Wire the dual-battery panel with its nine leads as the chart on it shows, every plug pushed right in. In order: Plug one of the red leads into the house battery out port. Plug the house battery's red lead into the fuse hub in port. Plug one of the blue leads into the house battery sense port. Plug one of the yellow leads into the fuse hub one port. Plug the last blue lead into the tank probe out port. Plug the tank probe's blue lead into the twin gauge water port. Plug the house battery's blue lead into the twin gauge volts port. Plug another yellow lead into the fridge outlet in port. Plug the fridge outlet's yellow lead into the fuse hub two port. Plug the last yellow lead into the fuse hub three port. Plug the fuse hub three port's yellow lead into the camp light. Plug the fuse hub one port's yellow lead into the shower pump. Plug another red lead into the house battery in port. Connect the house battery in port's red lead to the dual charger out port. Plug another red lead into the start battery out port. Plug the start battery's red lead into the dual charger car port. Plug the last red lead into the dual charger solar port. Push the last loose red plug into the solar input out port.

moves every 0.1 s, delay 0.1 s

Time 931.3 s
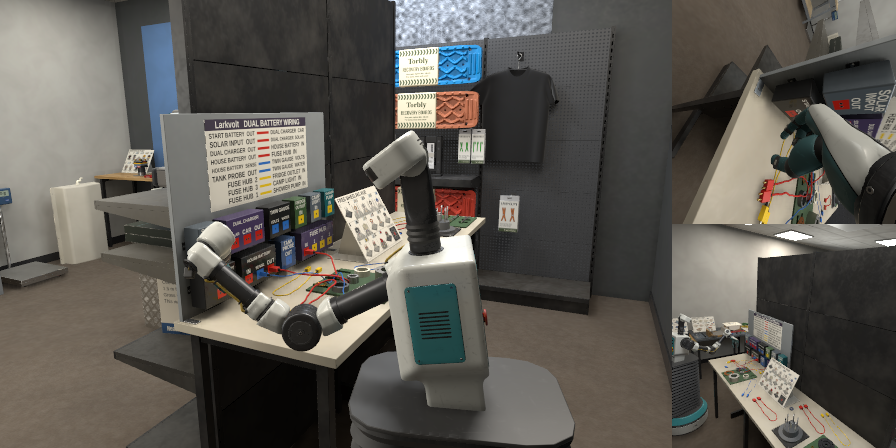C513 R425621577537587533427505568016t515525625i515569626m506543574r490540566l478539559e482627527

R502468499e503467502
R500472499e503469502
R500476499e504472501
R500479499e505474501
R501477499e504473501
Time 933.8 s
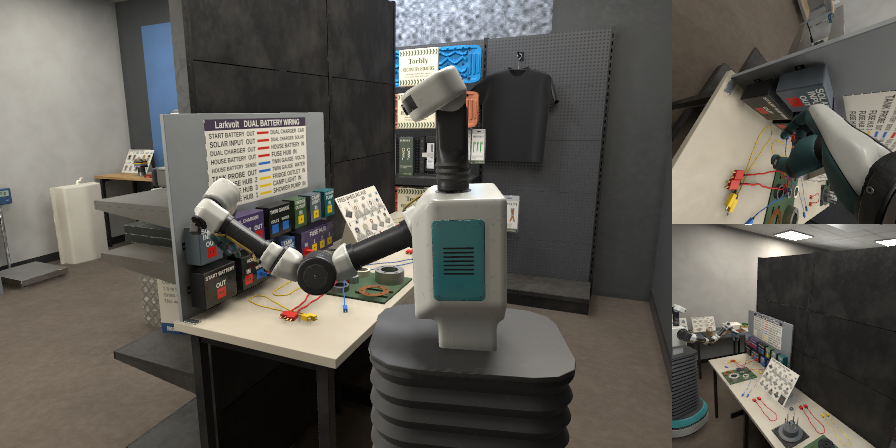C513 R429596584536587533426505567016t515525625i515569626m506543574r490540566l478539559e492595534

B488470507
B487468507
B486465507
B486462508
B485459509
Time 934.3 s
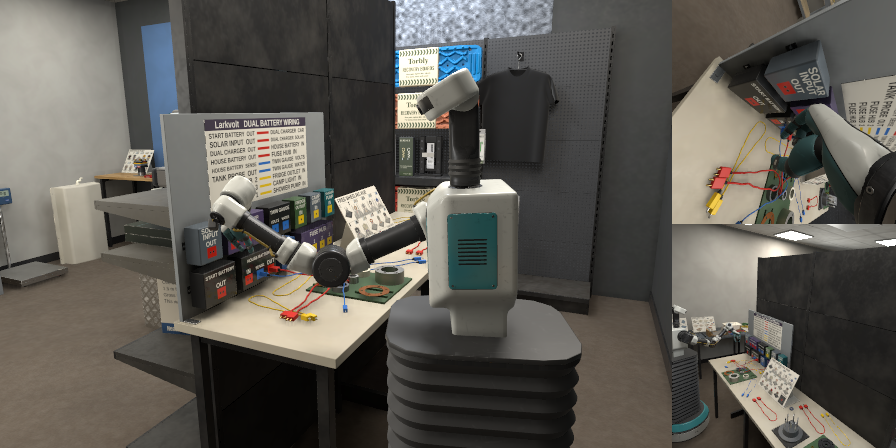C513 R436596596536587534424505565016t515525625i515569626m506543574r490540566l478539559e500595547

B484458509
B483456509
B482453510
B481452510
B481450510
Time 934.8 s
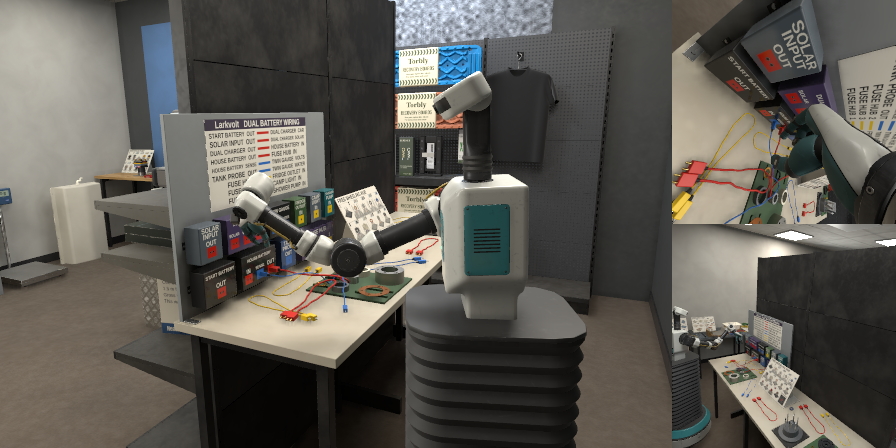C513 R446596612534587535422505563016t515525625i515569626m506543574r490540566l478539559e511595565

B481450510
B480449511
B480447512
B480446512
B480447511
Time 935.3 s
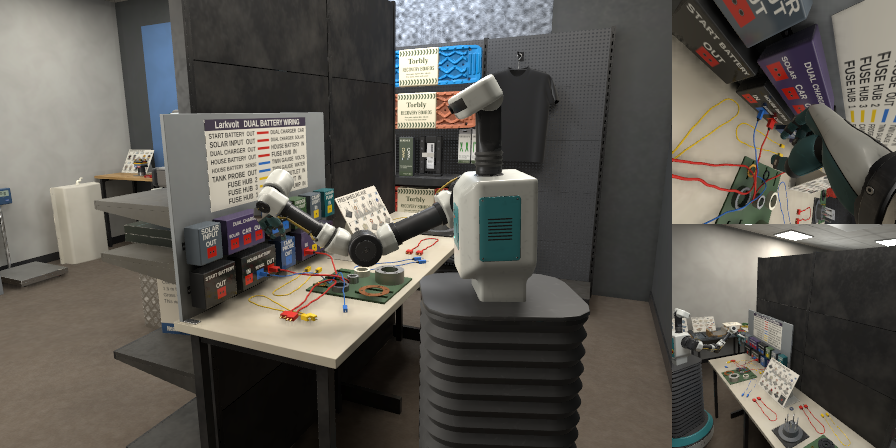C513 R456596632533587537420505559016t515525625i515569626m506543574r490540566l478539559e523595588

B479447511
B479446511
B480447511
B480447512
B480448511
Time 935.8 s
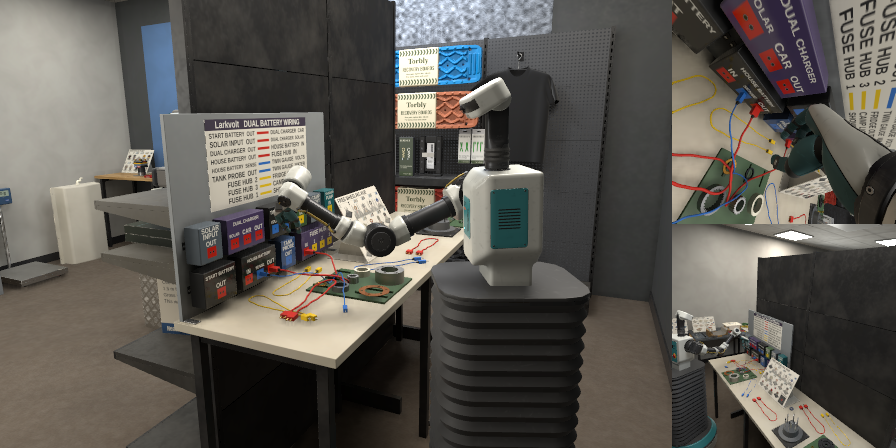C513 R466596654531587538417505556016t515525625i515569626m506543574r490540566l478539559e535595612

B480448511
B481450511
B482452510
B482453510
B483455510
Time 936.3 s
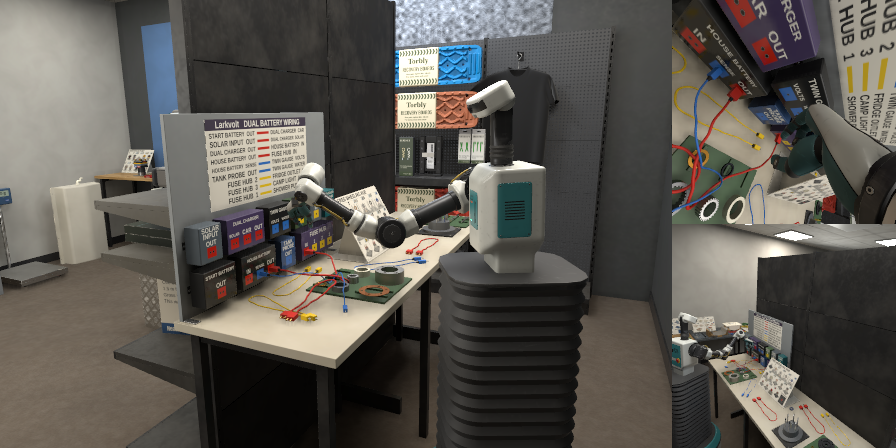C513 R475596674530587539415505553016t515525625i515569626m506543574r490540566l478539559e545595635

B483456509
B484458509
B485461508
B486464508
B486466507
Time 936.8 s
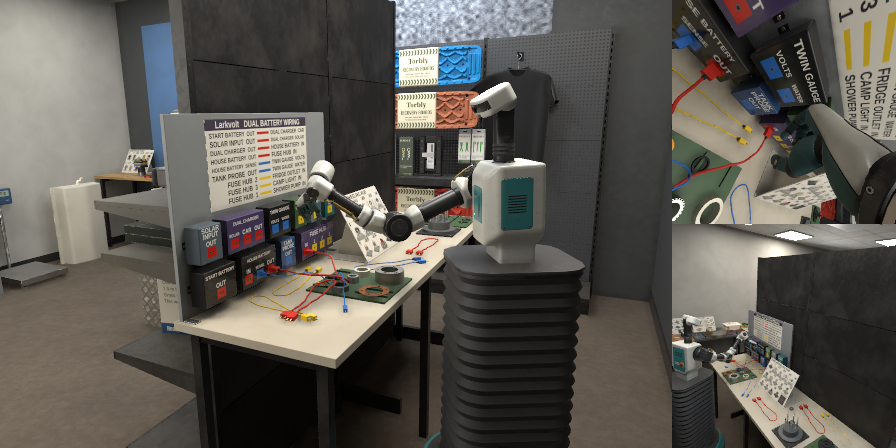C513 R481596692528587540413505550016t515525625i515569626m506543574r490540566l478539559e553595655

B488468507
B489471506
B490474505
B491477505
B493481504
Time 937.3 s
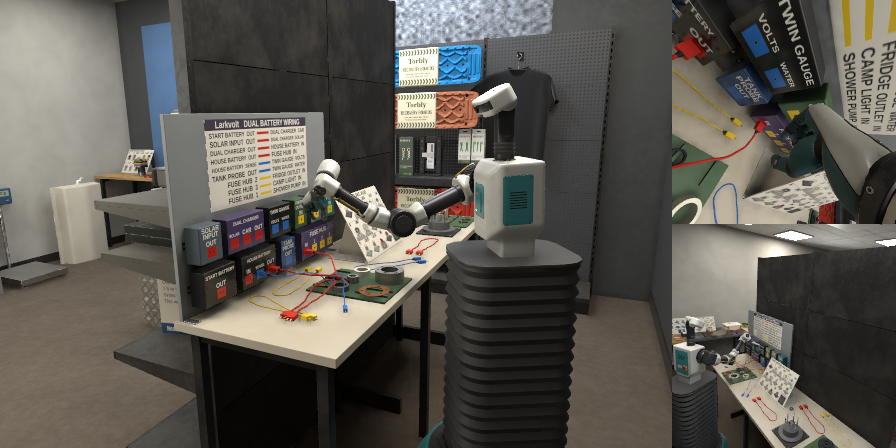C513 R485596704527587541412505548016t515525625i515569626m506543574r490540566l478539559e558595670

B494484504
B495488503
B496491502
B497494501
hold
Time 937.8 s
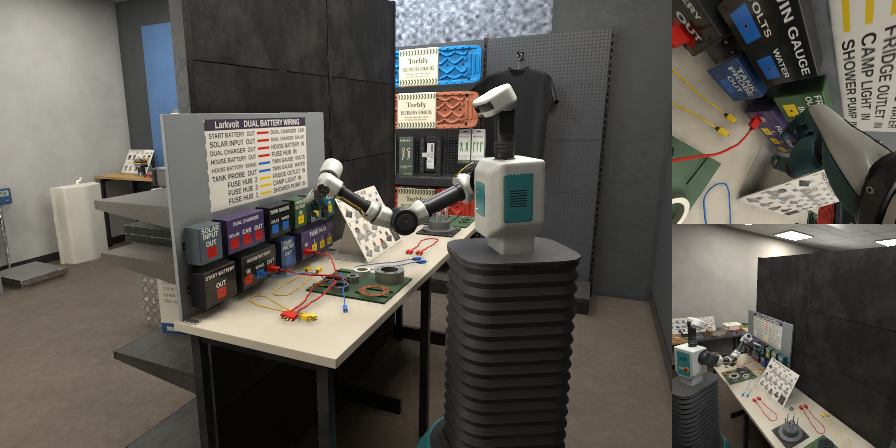C513 R487596709527587541412505547016t515525625i515569626m506543574r490540566l478539559e560595677

hold
hold
hold
hold
hold
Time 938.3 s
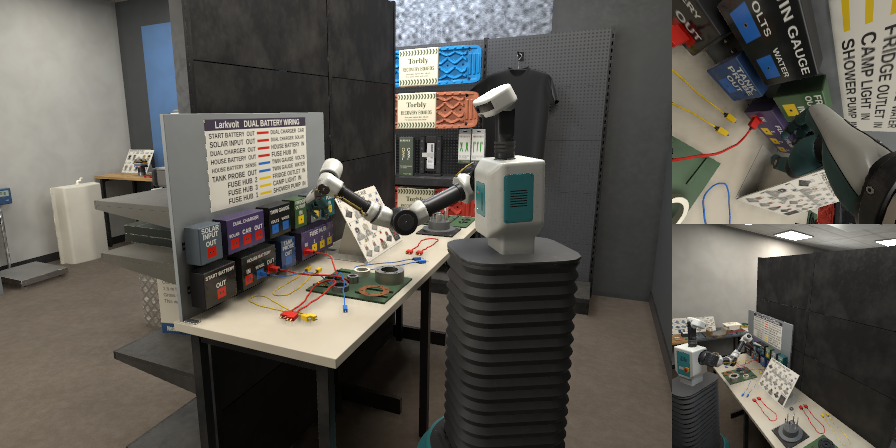C513 R487596709527587541412505547016t515525625i515569626m506543574r490540566l478539559e561595677

R500505499501500500500
R497514499502499499500
R495528499504498499500
R493538500505498499500
R492549501507497499500
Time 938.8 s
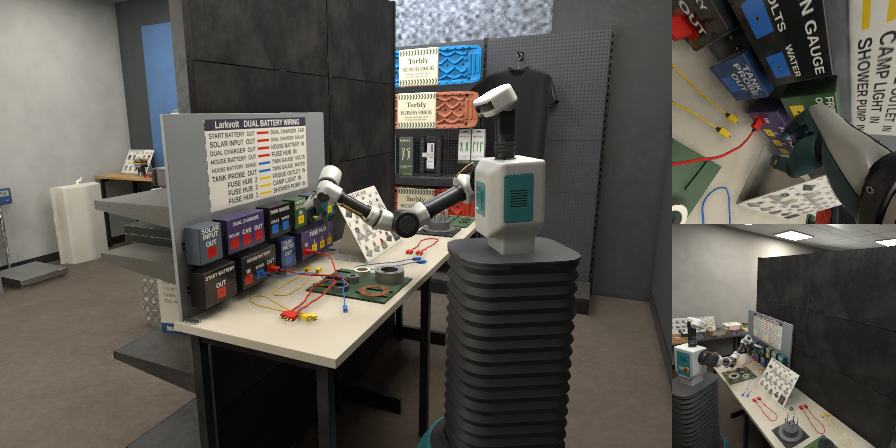C513 R485603709527585545411505546016t515525625i515569626m506543574r490540566l478539559e562597677

R491555501507495499500
R493554500507494499500
R494546500506494500500
R497534500504495500500
R498524500
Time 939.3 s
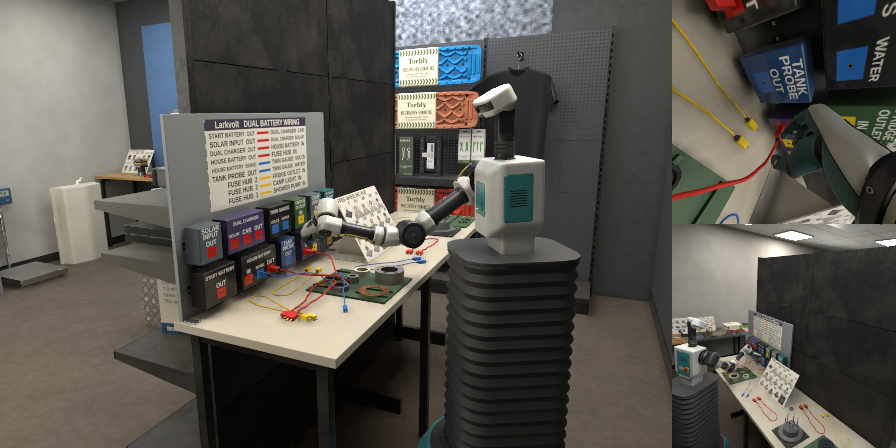C513 R481628710525580555408501539016t515525625i515569626m506543574r490540566l478539559e568607677

R500511499501498501500
hold
hold
hold
hold
R502508501
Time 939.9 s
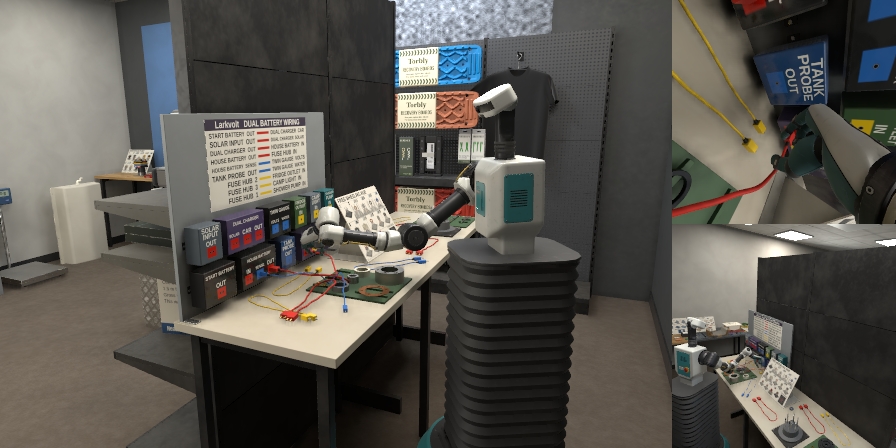C513 R481633710523579557407500536016t515525625i515569626m506543574r490540566l478539559e570610678

R503519503
R504526505
R504525505
R503522503
R503519500
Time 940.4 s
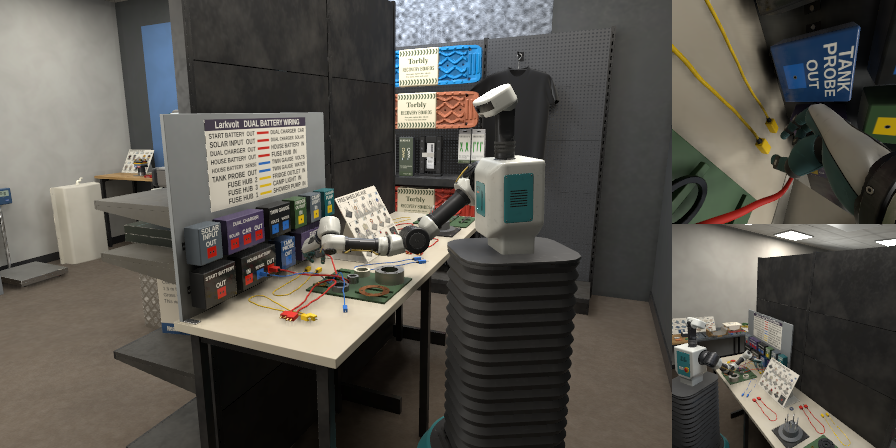C513 R482643713523579557407501537016t515525625i515569626m506543574r490540566l478539559e572613679

R501514499
R501511499
R501507500
R501504500
R501501499
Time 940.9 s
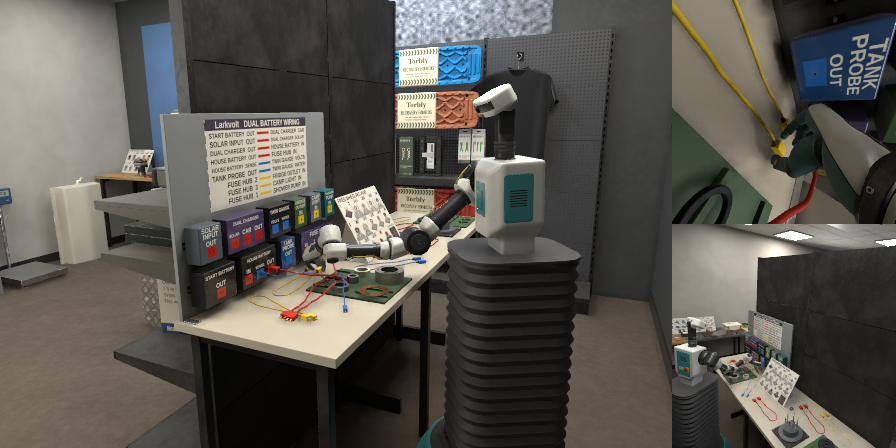C513 R482650713523579557407501536016t515525625i515569626m506543574r490540566l478539559e573614680

R501499499
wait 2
R501498500501500501500t500506500i500493500
R501498500501501502500
Rt500506500i501493500
Rt500506500i501493500
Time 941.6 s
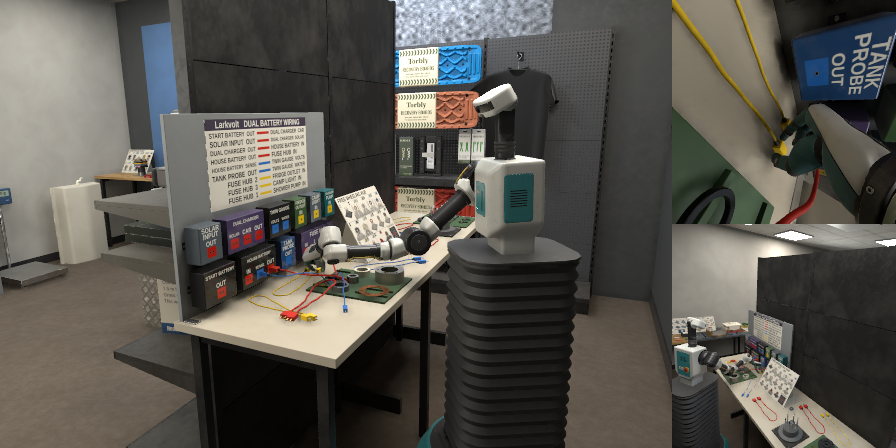C513 R482650713522579557407499537010t515529625i515565626m506544574r490540566l478539559e573615680

Rt500505500i501493500
Rt500506500
Rt501510497i502489496m500500499r500500499
Rt502520492i503480491m500500497r500500497l501500498
Rt503527487i505472486
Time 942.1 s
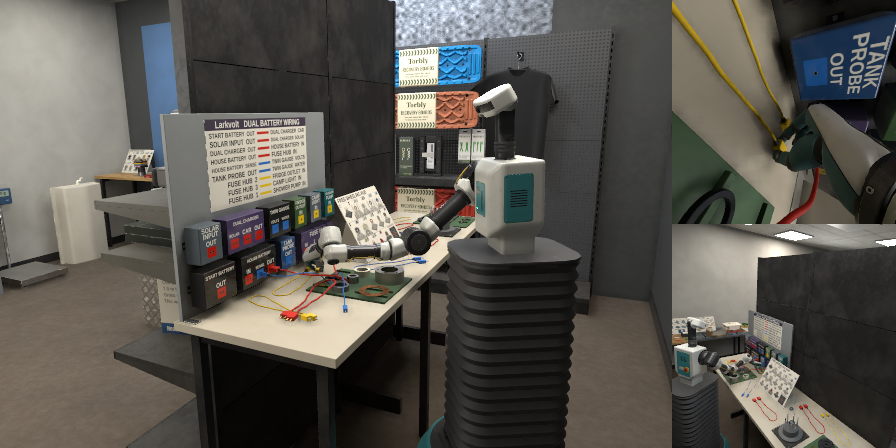C513 R482650713522579557407499537003t515533625i516560627m506544574r490540566l478539559e573615680

Rt503527488i505474488m500500497r500500497l501501497
Rt503528488i505474488m500500497r500500497
R501497499m500500497l501500498
R501494499t503527489m500500497r500500497l500500498
R501490499
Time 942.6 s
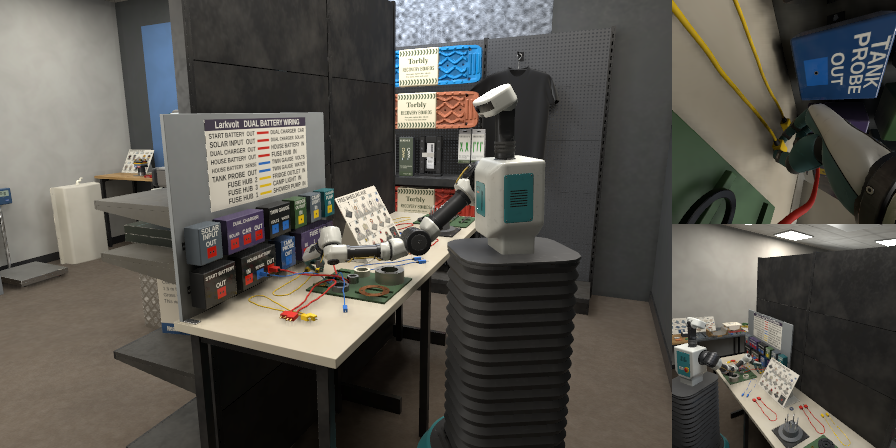C513 R482650713522579557407499537002t515534624i516558625m506544569r490540561l479540556e573615680

R501485499t503528489m500500497r500501497l500500498
R501482499
R501480499m500500497r500501497l500501498
R501482499
R501487500i505473488m500501497r500501498
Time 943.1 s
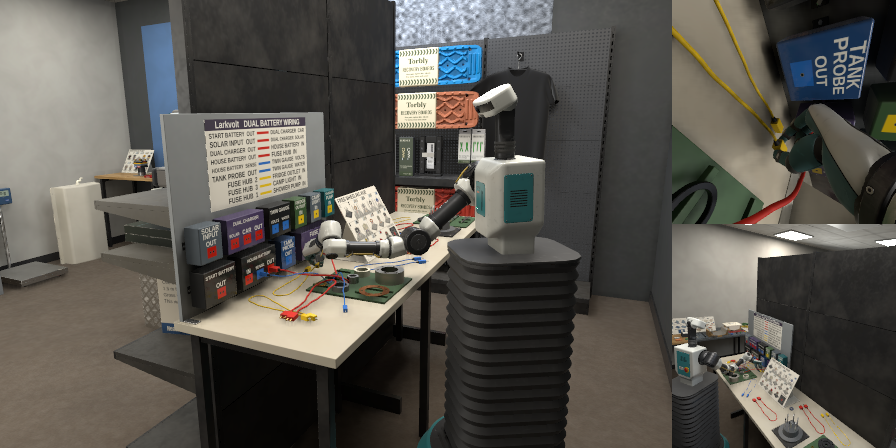C513 R482644713522579557407499537002t515534624i516558626m506544565r490541558l479540553e573614679

Rl500501499
hold
Rr499501499
hold
R502494499
R502486499
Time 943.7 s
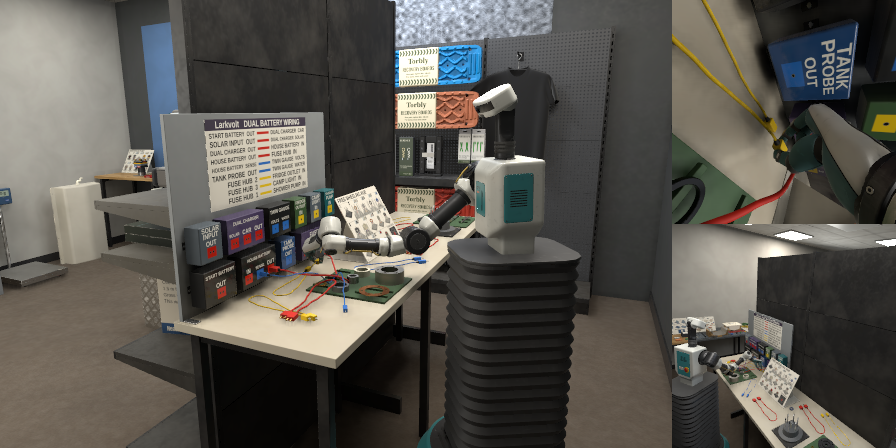C513 R482641713522579557407499537003t515534624i516559626m506545563r490542556l478542551e572613679

R501475497500499499500
R500465494499498498500
R498455489497496498500
R497447483495493498500
R497441479494490497500
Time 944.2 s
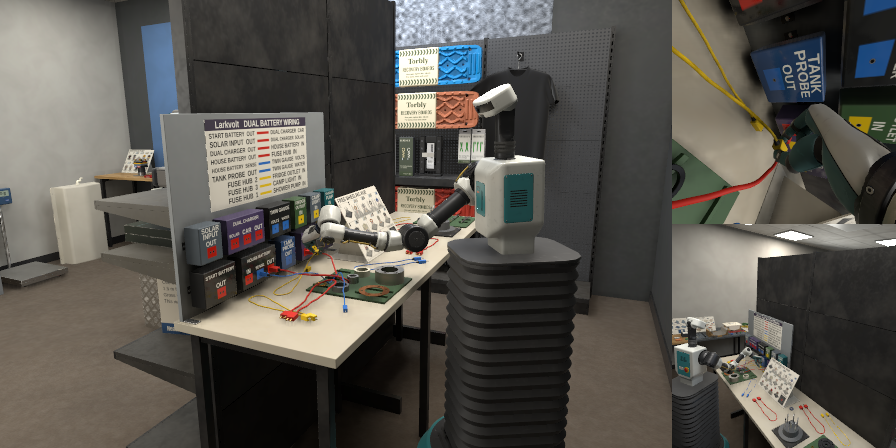C513 R481629711522579557406501535003t515534624i516559626m506545563r490543556l478542551e570610678

R497438478494488497500
R497438480494487498500
R497437482494486499500
R497437485494484501500
R495435488495483503500
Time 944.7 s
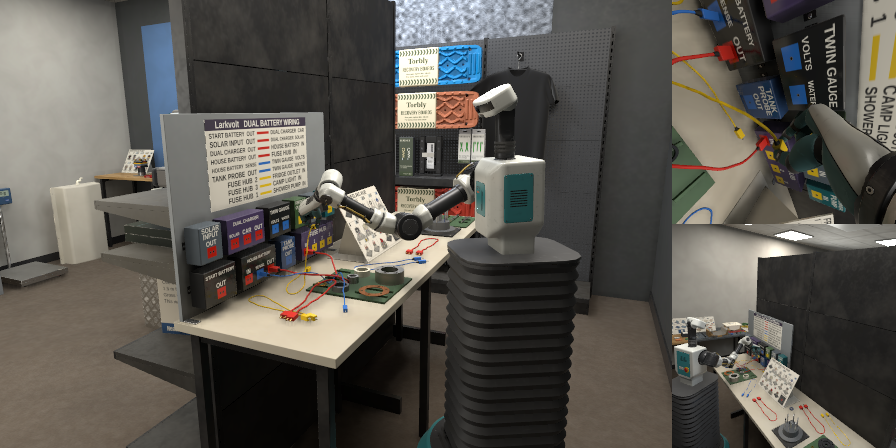C513 R479601702514584552401507515003t515534624i516559626m506545563r490543556l478542551e563598674

R495436490496482505500
R494435492497482507500
R495436492497481508500
R496436493498480509500
R497436493498480510500
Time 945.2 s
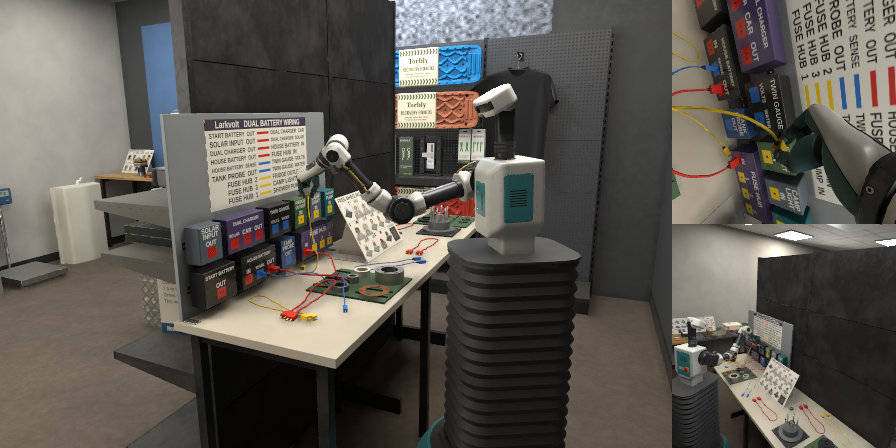C513 R475570697491588547401499484003t515534624i516559626m506545563r490543556l478542551e556583675

R498436493499480512500
R498437493500481513500
R499437494501480514500
R500436495501480515500
R501436495501480517500
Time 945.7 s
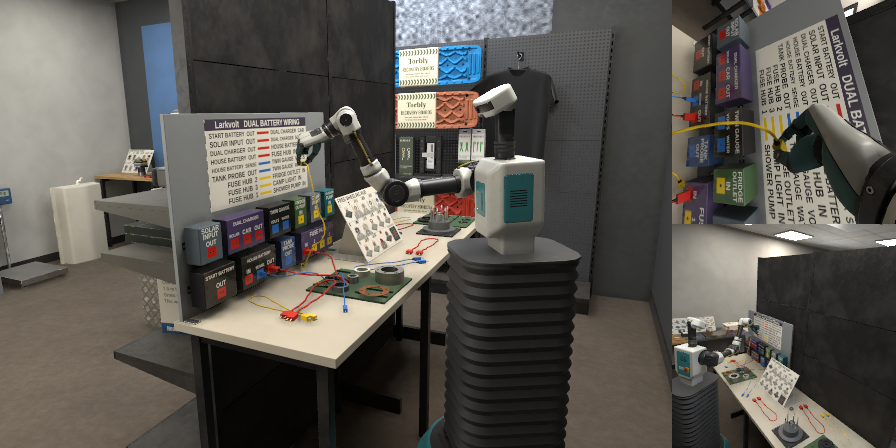C513 R472540693460583538414481453003t515534624i516559626m506545563r490543556l478542551e553568680

R503437496501480518500
R505437496502480519500
R507440498502481519500
R509445499501482518500
R512452501500484516500
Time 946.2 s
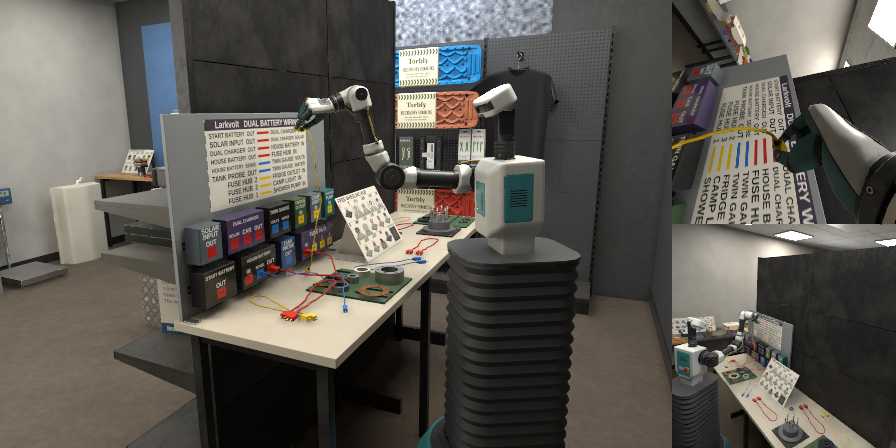C513 R472509691427565521444461427003t515534624i516559626m506545563r490543556l478542551e551555689

R515459502499486513500
R518464502499487511500
R522467503499487509500
R528470505500487508500
R534472507500486506500
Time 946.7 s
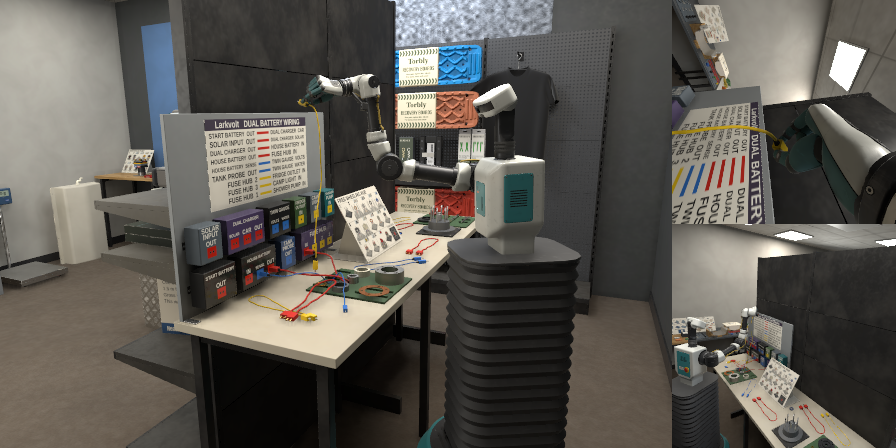C513 R478489692412548501472451417003t515534624i516559626m506545563r490543556l478542551e552548700

R541476508500485504500
R547478508501483503500t505527489
R554483508502483502500
R559486509504482501500
R562491509506483501500
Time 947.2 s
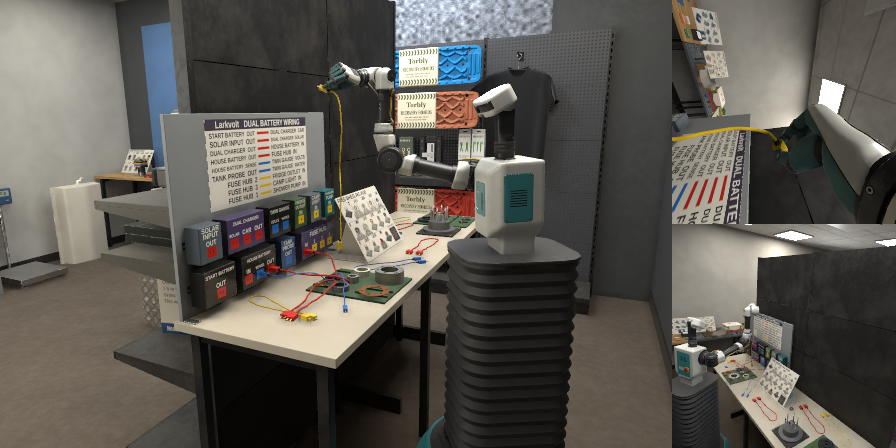C513 R498478696411541479498451413003t515534624i516559626m506545563r490543556l478542551e555543715

R564494509508484501500
R562499507509485502500
R560501506510486503500
R556504506510488504500
R553506506510490504500
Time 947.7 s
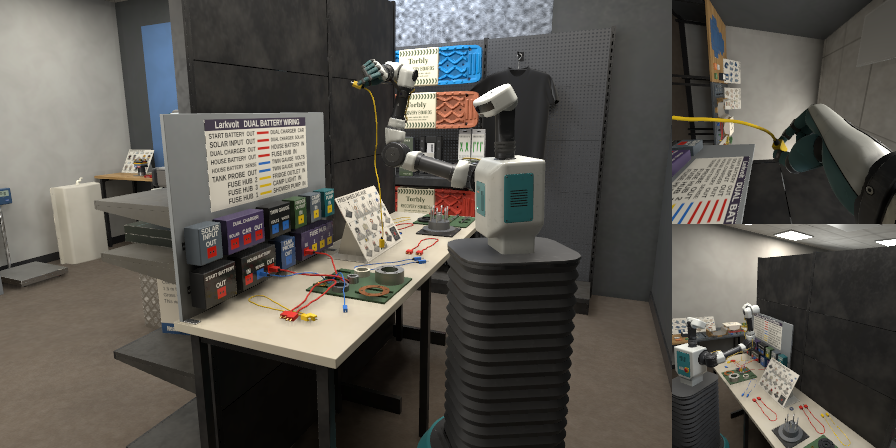C513 R528476700417541462522463410003t515534624i516559626m506545563r490543556l478542551e563540733

R547509505510491504500
R541510503510492503500
R535513502509493501500
R528514502508494499500
R521515502506496498500
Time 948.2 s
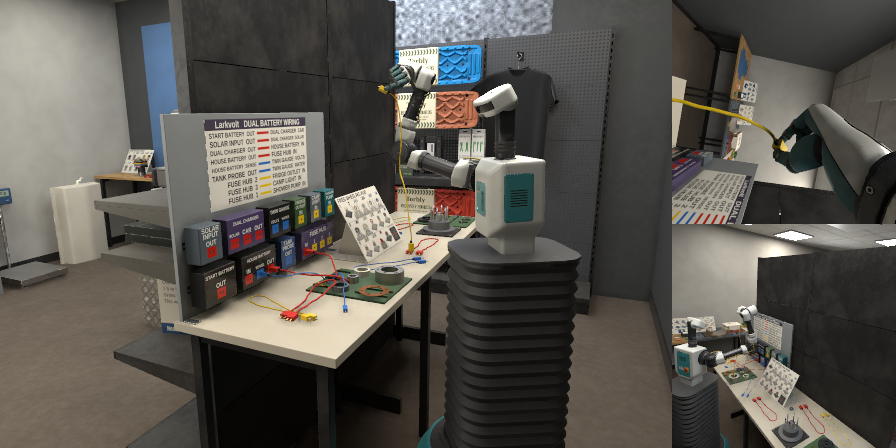C513 R550481704420542458537480409003t516534624i516559626m506545563r490543556l478542551e571540745

R514515502505497497500
R508515501505498497500
R502515502504498496500
R496515503503500495500
R490516506502502494500
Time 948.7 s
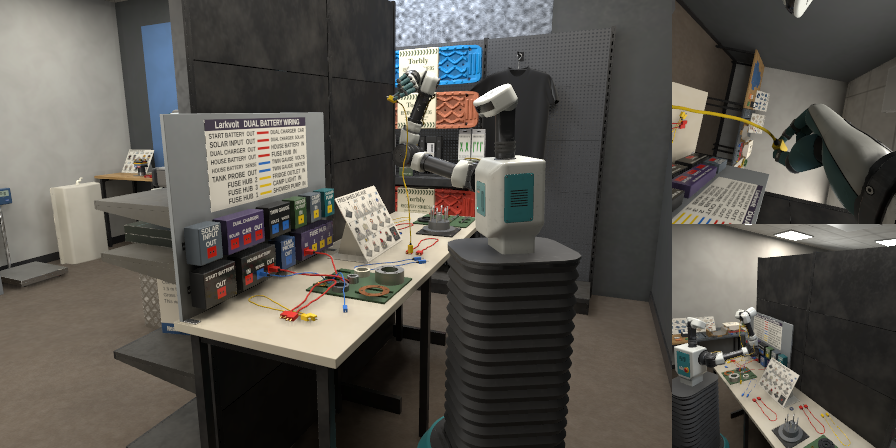C513 R556489705424549458541486410003t516534624i516559626m506545563r490543556l478542551e575544751

R483517508501503494500
R477518509500505494500
R472519511500506494500
R467521513499508493500
R461523515498510493500
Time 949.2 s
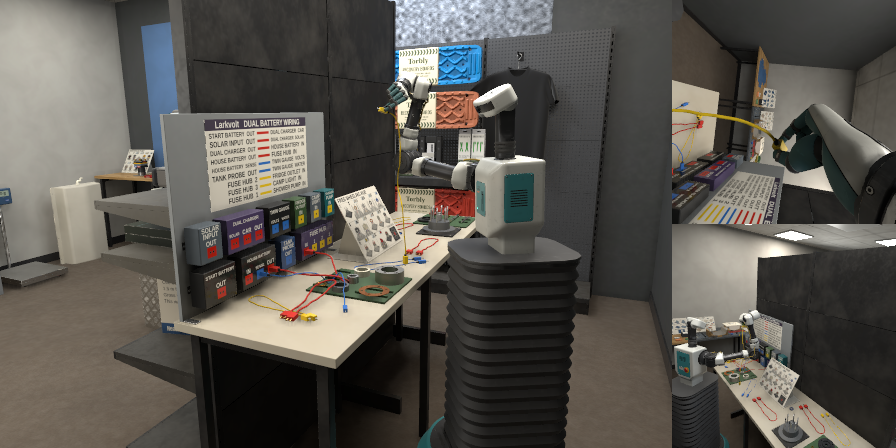C513 R547499710427557463534484407003t516534624i516559626m506545563r490543556l478542551e576551754

R456526517498512494500
R452527519498513495500
R451528520498513496500
R461522516498511498500
R480511508
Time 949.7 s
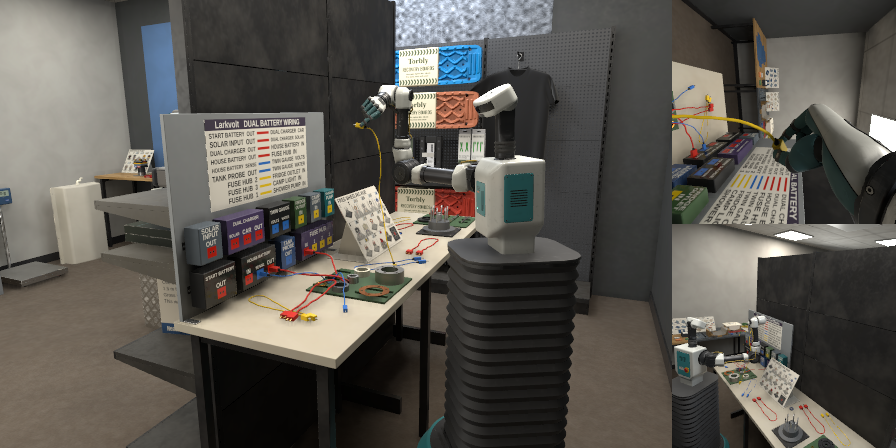C513 R525513719427564474514478404003t516534624i516559626m506545563r490543556l478542551e574561753

R496502501500503500500
hold
R502498498
R501498499
hold
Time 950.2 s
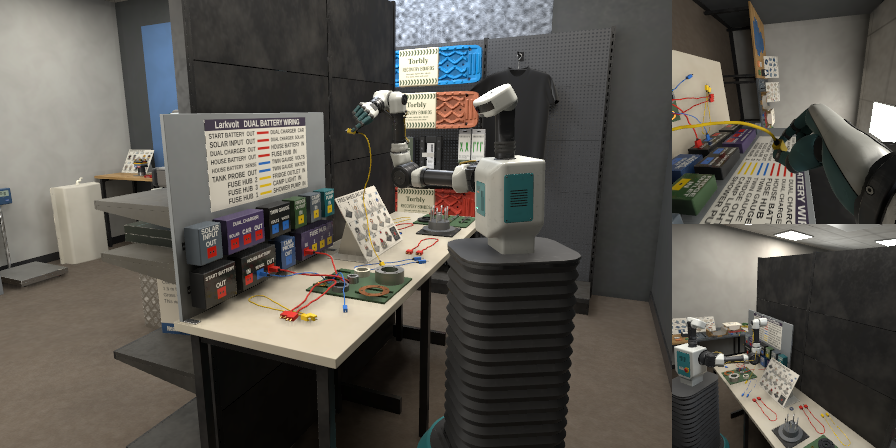C513 R519516722426564478508477403003t516534624i516559626m506545563r490543556l478542551e574563752

Rt503527489
R502498499500500501500
hold
R493503502500502500500
R475514509499507499500
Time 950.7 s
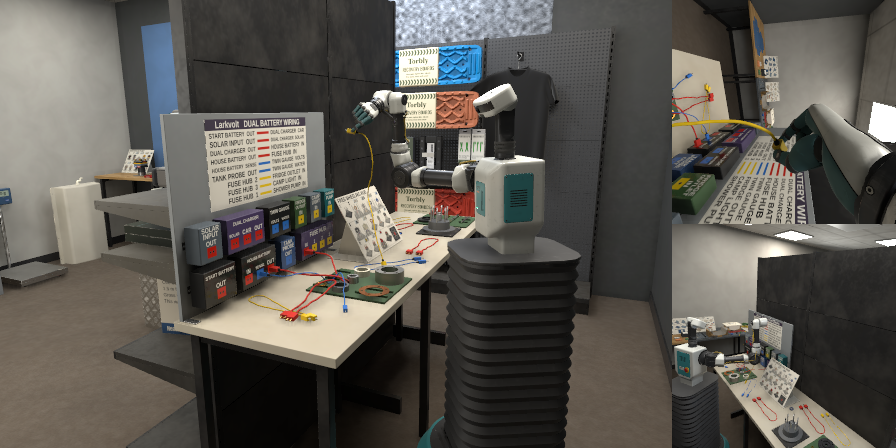C513 R519516722426564478508477403003t515534624i516559626m506545563r490543556l478542551e575563753

R459526515499512500500
R452532519500515501500
R453535519502515501500
R456536518504515502500
R460540515506514501500
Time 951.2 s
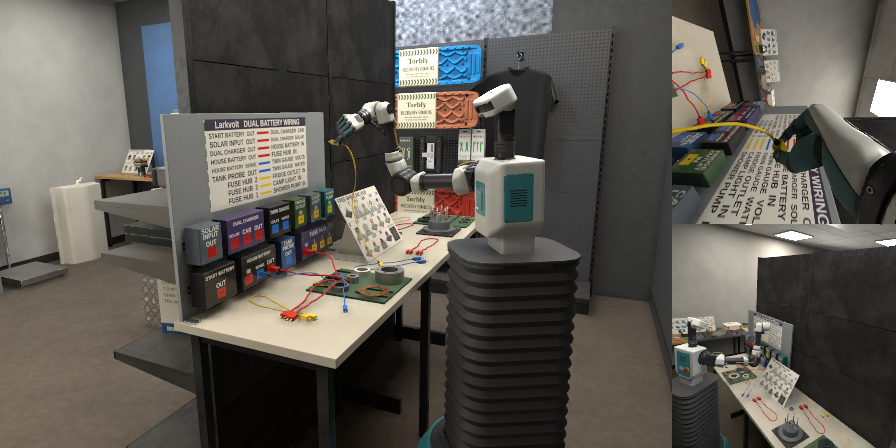C513 R501529730424564491491476403003t515534624i516559626m506545563r490543556l478542551e572571749

R466546513508513500500
R475551508510510496500
R486557503511507492500
R496559498511504488500
R503559496510503486500
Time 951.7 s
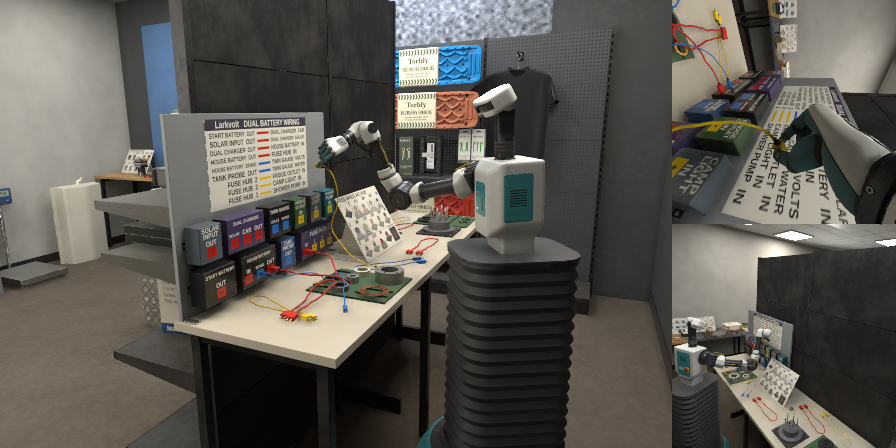C513 R486553736427567514473490404003t515534624i516559626m506545563r490543556l478542551e570584742

R506559495509502485500
R506560495508502485500
R505560497507502486500
R502559499507503488500
R500561501508505490500
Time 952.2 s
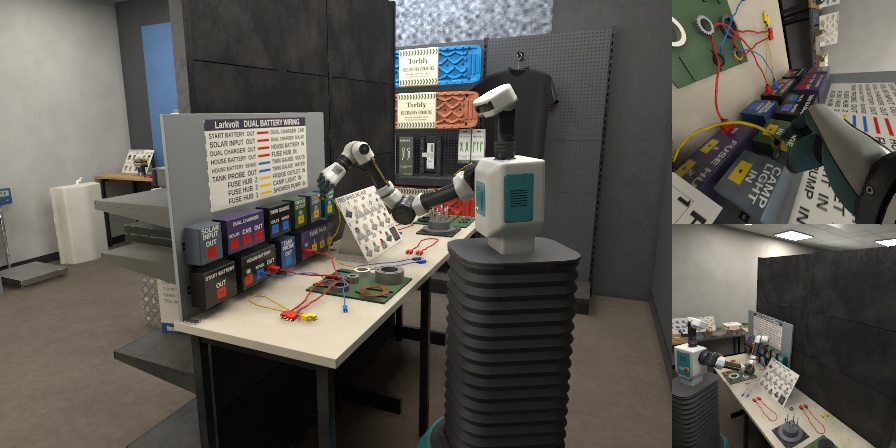C513 R488583735445579527469511406003t515534624i516559626m506545563r490543556l478542551e572598736

R499561503509506492500
R498561503511506494500
R498560504512506496500
R499559504513505497500
R500553504514504498500
